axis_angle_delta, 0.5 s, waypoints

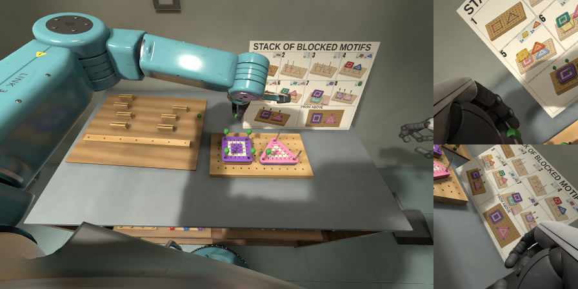R 556 -452 122, 8 9 -99, 71 69 12, 9, tips 18 30 107, 18 64 107, 7 43 74. L 547 46 138, 0 0 -100, -95 -31 0, 8, tips 16 -34 124, 24 -58 125, 7 -57 125. Base. Head 14 55. Camera 159 17 519, 56 14 -82, 24 -97 0

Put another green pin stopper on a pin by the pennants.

right position: 0.0 0.0 0.0; gripper: 0.9; thumb: 0.0 0.0 0.0; index: 0.0 0.0 0.0; middle: 0.0 0.0 0.0
left position: 0.0 -11.6 2.9; rotation: -0.01 -0.01 -1.00 33.2; gripper: 0.0; thumb: 0.1 -0.8 -0.2; index: -0.1 0.4 -0.1; middle: 0.0 0.4 -0.2
base: 0.0 0.0 0.0
head: -0.1 0.0
